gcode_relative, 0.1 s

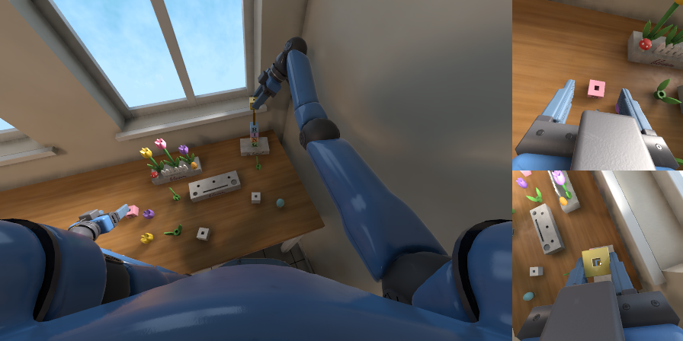R 726 4 1065, -5 59 -81, 100 9 0, 37. L 320 521 893, 71 21 -67, 28 -96 0, 72. Base. Head 0 56. Camera 101 1 1492, 56 0 -83, 0 -100 0

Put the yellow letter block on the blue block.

T1 G91 G1 X0.1 Y0.7 Z-3.0 A0.0 B0.0 C0.0 S24.3
